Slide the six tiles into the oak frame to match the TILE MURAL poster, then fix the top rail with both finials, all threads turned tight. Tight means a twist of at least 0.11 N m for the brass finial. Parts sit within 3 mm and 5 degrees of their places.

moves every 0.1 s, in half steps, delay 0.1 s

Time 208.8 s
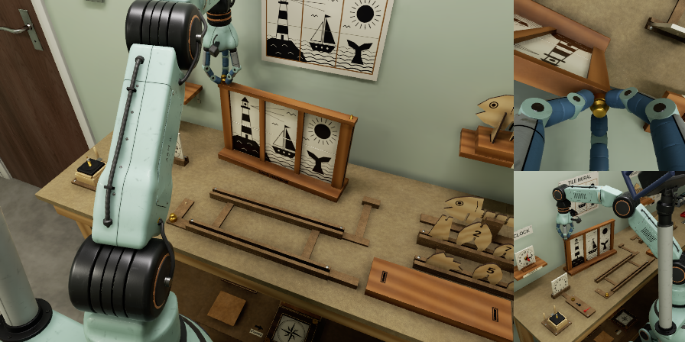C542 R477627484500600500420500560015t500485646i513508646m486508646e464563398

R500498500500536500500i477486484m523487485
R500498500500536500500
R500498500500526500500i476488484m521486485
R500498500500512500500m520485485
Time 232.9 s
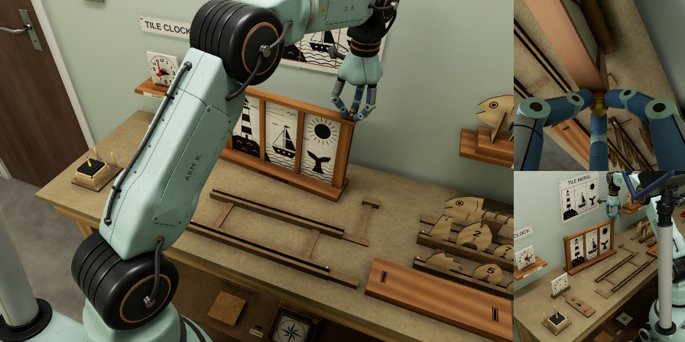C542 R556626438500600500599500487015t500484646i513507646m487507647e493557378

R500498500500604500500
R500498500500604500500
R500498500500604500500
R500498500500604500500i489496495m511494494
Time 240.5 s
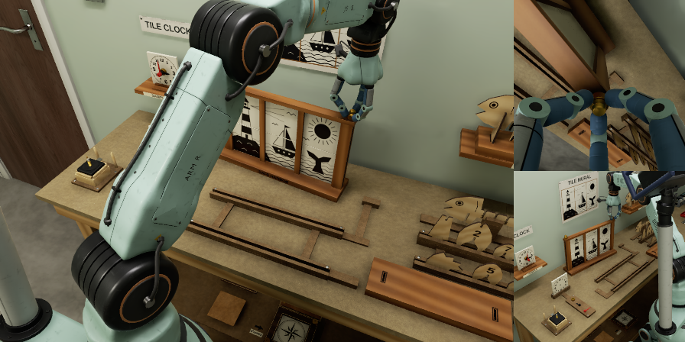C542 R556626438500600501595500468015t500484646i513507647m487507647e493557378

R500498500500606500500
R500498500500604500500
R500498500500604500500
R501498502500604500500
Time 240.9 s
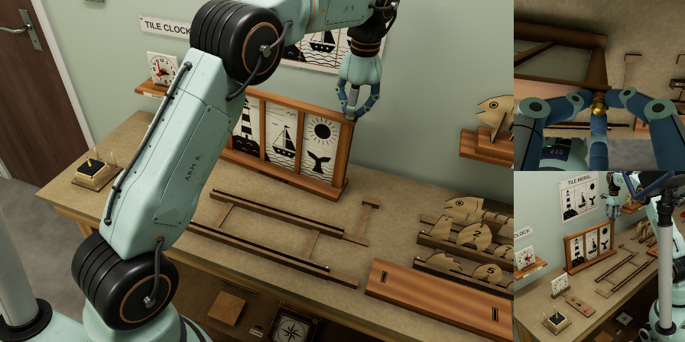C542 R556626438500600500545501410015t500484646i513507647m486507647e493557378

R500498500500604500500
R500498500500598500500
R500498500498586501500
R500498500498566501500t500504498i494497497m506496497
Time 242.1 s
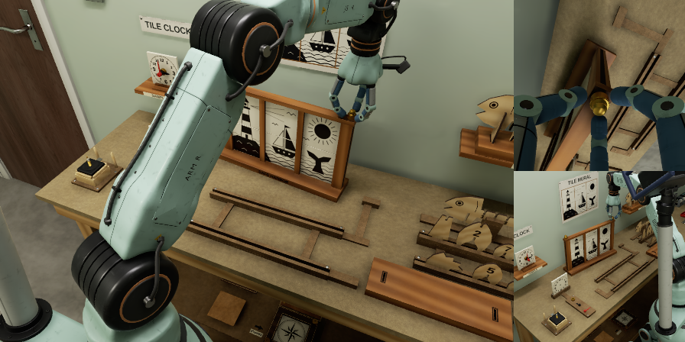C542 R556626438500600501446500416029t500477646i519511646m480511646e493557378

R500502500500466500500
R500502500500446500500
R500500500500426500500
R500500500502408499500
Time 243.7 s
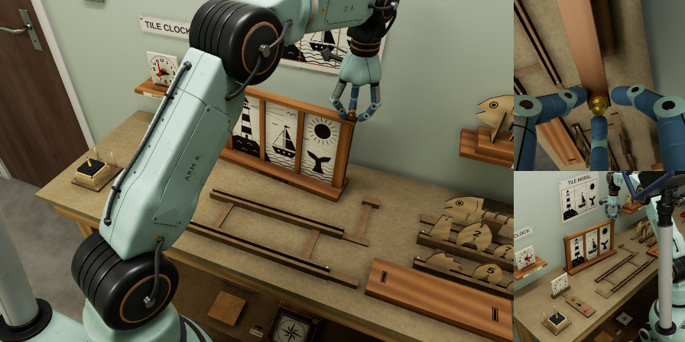C542 R556626438500600501588500548029t500477646i519511646m480511647e493557378

R500500500500396500500
R500500500500396500500
R500502500500396500500
R500500500500396500500
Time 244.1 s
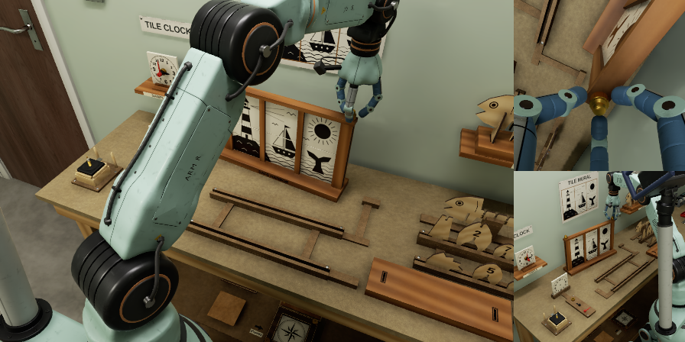C542 R556626438500600500528500596029t500477646i519511646m480511647e493557378

R500500500502396499500
R500500500502396499500
R500500500500396500500
R500500500500396500500
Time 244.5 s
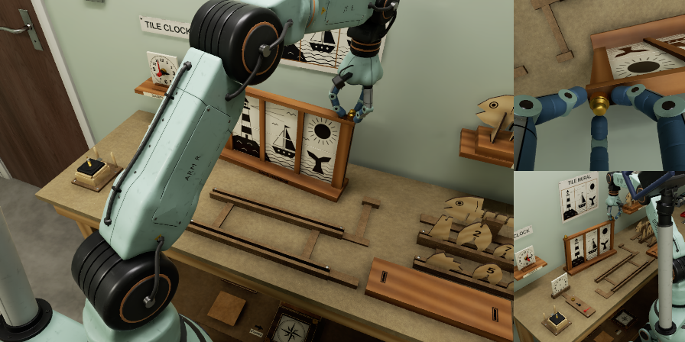C542 R556626438500600501452499587029t500477646i519511646m480511647e493557378

R500500500500396500500
R500500500502396499500
R500500500502398499500t500504500i496498500m505497500
R500500500500396497500
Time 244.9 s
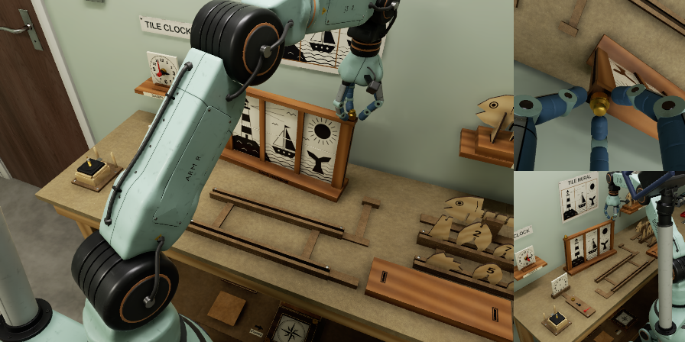C542 R556626438500600501404499528029t500477646i519511646m480511647e493557378

R500500500499402498500m505497500
R500500500500416500500t500504500i496498500m505497499
R500500500500436500500t500504500i496498500m505497499
R500500500500456500500t500504500i496498500m501500499
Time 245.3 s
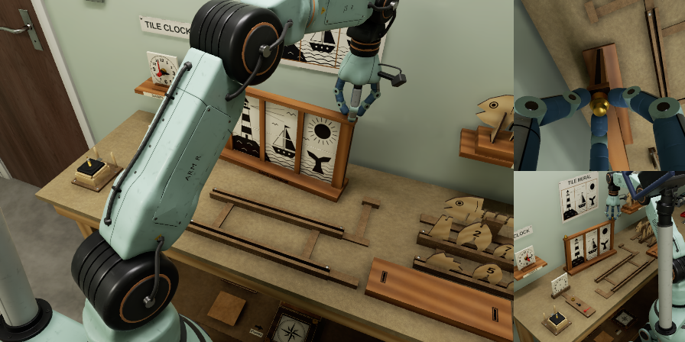C542 R556626438500600500408500462019t500483646i515509647m485508647e493557378

Ri501500500m501501500
R502500499500506500500t500502499i496497498m505498498
R500500500500534500500t500505497i492494495m510494495
R500500500500556500500
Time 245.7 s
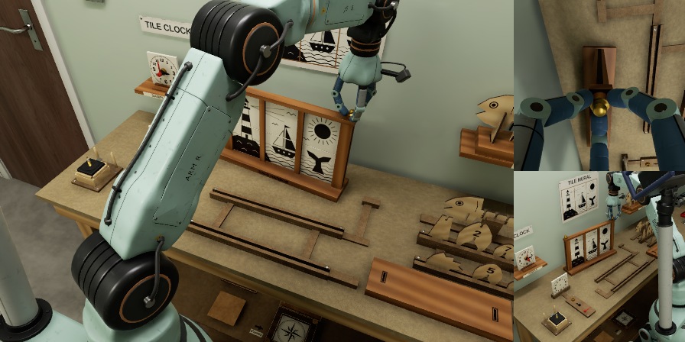C542 R556626438500600500411500455017t500484646i514508647m486508647e493558378

R500500500500576500500i492496496m508494496
R502498499500592500500
R500498500500600500500t500506498i491497496m509494496
R500500500500604500500t500506497i490496495m510493494
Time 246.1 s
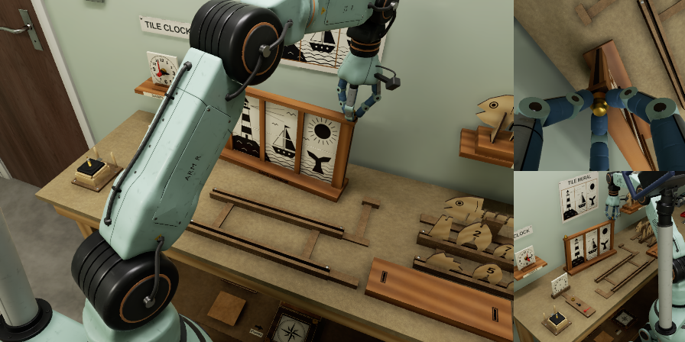C542 R556626438500600500401500513015t500484646i514508646m486508647e493557378

R500500500500604500500t500507497i489495495m511493494
R500498500498604501500
R500498500498604501500
R500500500500604500500
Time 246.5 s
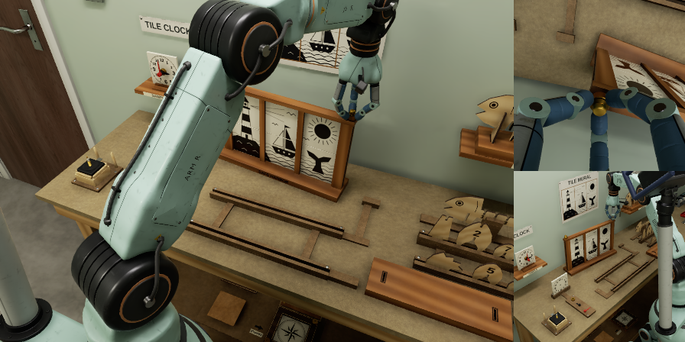C542 R556626438500600500439500580015t500485646i514508646m487507646e493558378

R500498500500604500500
R500498500501604502500
R500500500500604500500
R500498500500604500500
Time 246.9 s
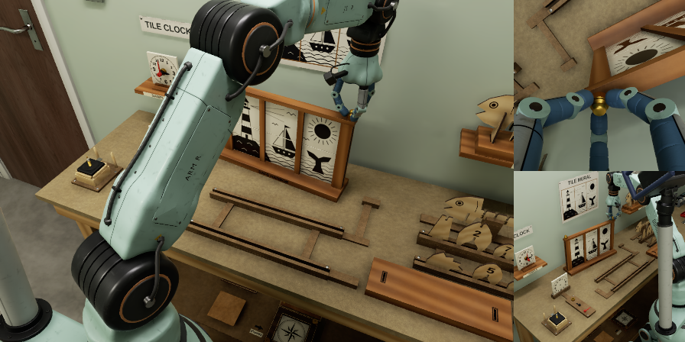C542 R556626438500600500513500599015t500484646i514508646m487507646e493557378

R500498500500604500500
R500498500500604500500
R500498500500604500500
R500500500501604502500
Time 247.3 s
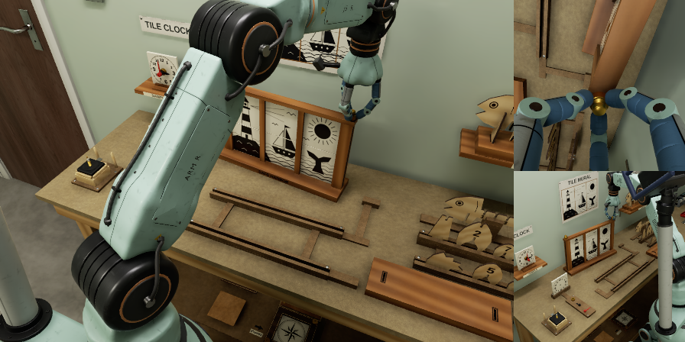C542 R556626438500600500579500561015t500484646i513508646m487507646e493557378

R500500500501604502500
R500498500498606501500
R500498500498606501500t500508496i489496494m510493494
R500498500500602500500
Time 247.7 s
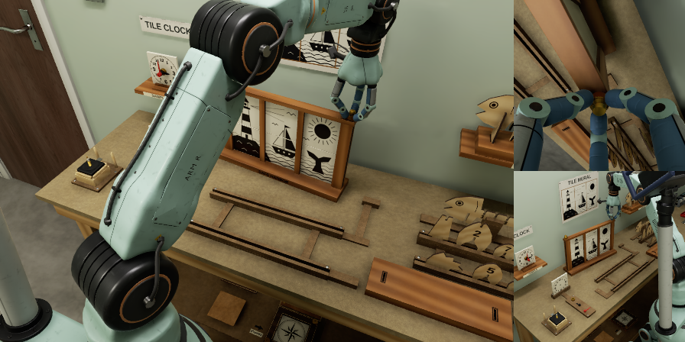C542 R556626438500600500599500487015t500484646i513508646m487507646e493558378

R500498500500604500500
R500498500500606500500
R500498500500606500500
R500498500500604500500
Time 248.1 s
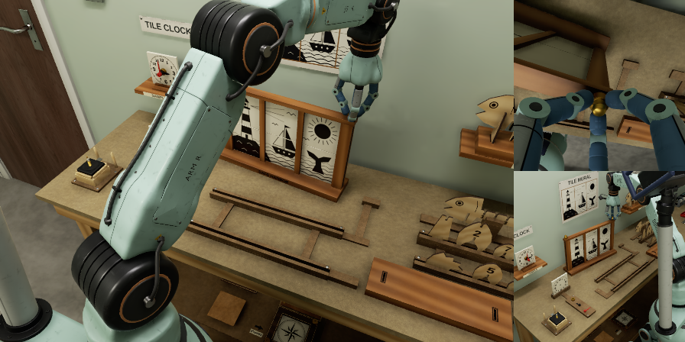C542 R556626438500600500561500420015t500485646i512508646m486506647e493557378

R500498500500604500500
R500498500500604500500i491495495
R500498500500596500500
R500498500498584501500
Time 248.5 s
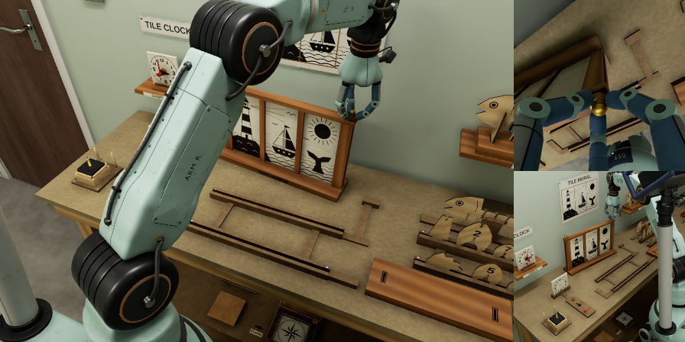C542 R556626438500600501488501401015t500485646i512509646m486507647e493557378

R500498500498566501500t500504498i495497497m506497497
R500498500500544500500t500501500i499500500m500500501
R500498500500524500500t500498500i502501500m498501500
Rt500496500i503502500m496501500
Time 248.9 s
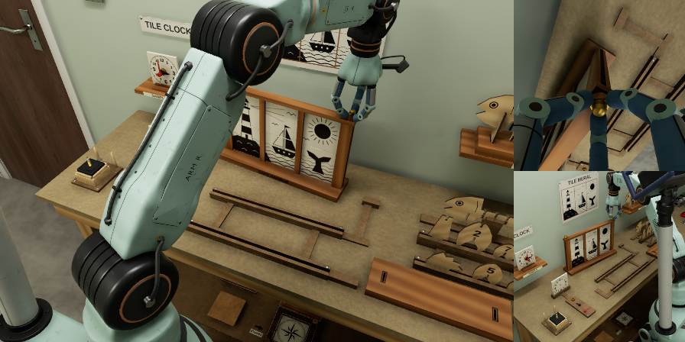C542 R556626438500600501447500415017t500484646i514509647m485508647e493557378

Rt500495500i504502500m496502499
Rt500497500i503502500
Rt500498500i503501500m498502500
R500500500500494500500t500499500m499502500
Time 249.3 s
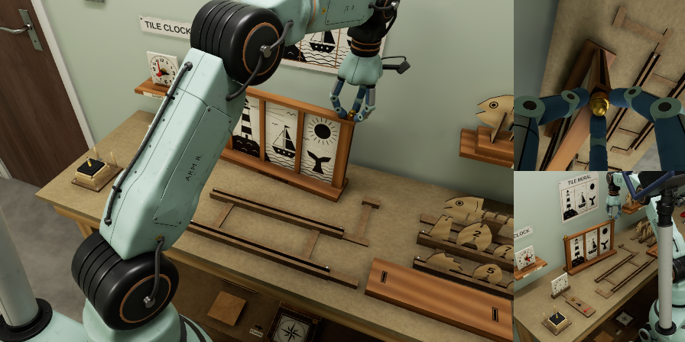C542 R556626438500600500446500416025t500480646i517511646m481509647e493558378

R500500500500484500500t500498500
R500500500500466500500i501500500
R500500500502446499500
R500500500502426499500
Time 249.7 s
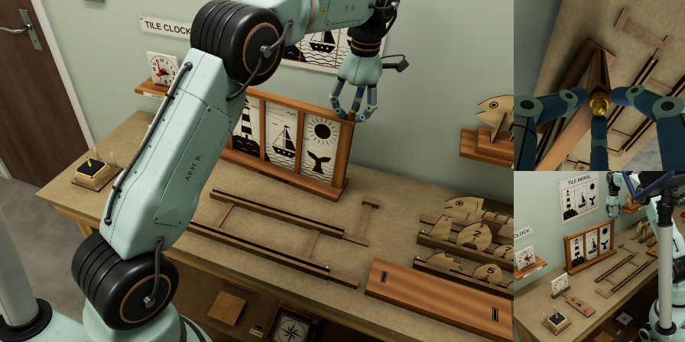C542 R556626438500600500462500407028t500478646i519511646m481511647e493557378

R500500500500408500500
R500502500500398500500
R500500500500396500500
R500498500502398499500t500500501
